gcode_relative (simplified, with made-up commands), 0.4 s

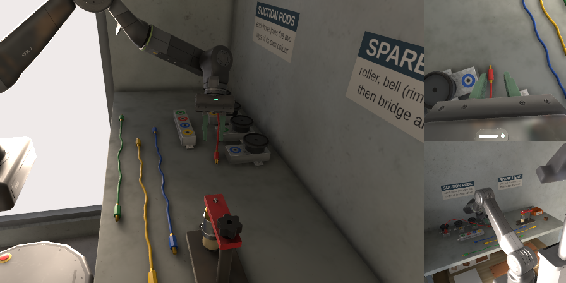R 708 -79 68, -12 -50 -86, -97 25 0, 35. Base. Camera 497 -794 483, 24 83 -50, 97 -25 6

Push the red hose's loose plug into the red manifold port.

G91 G1 X3.3 Y-3.2 Z-3.0 A2.8 B-0.4 C0.0 S35.0
